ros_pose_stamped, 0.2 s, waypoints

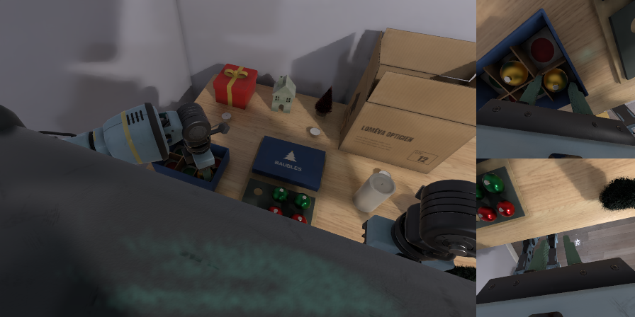R 275 -187 949, 0 -1 -100, 0 -100 1, 30. L 408 260 826, 1 0 -100, -70 -71 0, 52. Base. Head 21 54. Camera 82 26 1430, 54 20 -81, 35 -94 0
right_pose: {position: {x: 0.2746, y: -0.1866, z: 0.9490}, orientation: {x: 1.000, y: 0.000, z: -0.001, w: 0.003}}
right_gripper: {position: 0.0301}
left_pose: {position: {x: 0.4083, y: 0.2601, z: 0.8259}, orientation: {x: 0.925, y: -0.381, z: 0.003, w: 0.000}}
left_gripper: {position: 0.0523}
base: {forward: 0.0000, left: 0.0000, turn_left: 0.000}
head: {pan: 0.361, tilt: 0.951}

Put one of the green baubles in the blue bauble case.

right_pose: {position: {x: 0.2747, y: -0.1865, z: 0.9487}, orientation: {x: 1.000, y: 0.000, z: -0.001, w: 0.003}}
left_pose: {position: {x: 0.4079, y: 0.2611, z: 0.8339}, orientation: {x: 0.925, y: -0.381, z: 0.003, w: 0.001}}
base: {forward: -0.0001, left: -0.0001, turn_left: 0.000}
head: {pan: 0.361, tilt: 0.952}
